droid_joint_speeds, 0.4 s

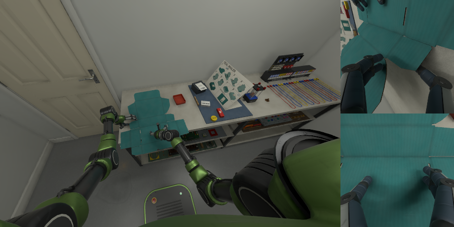R joints -19 -1 92 39 -49 68, 588 -17 21, 72 4 -69, 12 -99 6, 111, tips 0 -65 145, 12 63 147, -12 64 146. L joints 7 33 56 7 -84 -87, 695 180 50, 20 -71 -67, -6 68 -74, 61, tips 0 40 145, 12 -38 146, -12 -39 146. Torso joints 644. Base. Head -12 52. Camera 104 -15 843, 60 -13 -79, -21 -98 0

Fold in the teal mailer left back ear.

[0.00, 0.00, 0.00, 0.00, 0.00, 0.00, 0.24, 0.000, 0.000, 0.000, 0.000, 0.000, 0.000, 0.000, 0.000, 0.000, -0.03, -0.24, 0.51, 0.00, -0.27, 0.04, 0.51, 0.000, 0.000, 0.000, 0.000, 0.000, 0.000, 0.000, 0.000, 0.000, 0.000, 0.000, 0.000, 0.000, 0.00, 0.00]
